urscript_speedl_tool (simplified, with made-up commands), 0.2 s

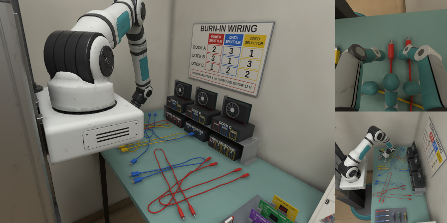R -232 474 905, -49 82 -28, 28 46 84, 36, tips 0 -29 145, 29 -9 146, 16 22 108, 13 -17 93, -26 -9 108. Base. Camera 1305, 2 36 93, 100 -6 0

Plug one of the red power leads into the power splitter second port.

speedl(in_tool([-0.007, 0.004, 0.085, -0.02, 0.03, 0.06]), a=5)
rq_move(198)
set_thumb([0.000, 0.000, 0.000])
set_index([0.000, 0.000, 0.000])
set_middle([0.000, 0.000, 0.000])
set_ring([0.000, 0.000, 0.000])
set_little([0.000, 0.000, 0.000])
set_base([0.000, 0.000, 0.00])
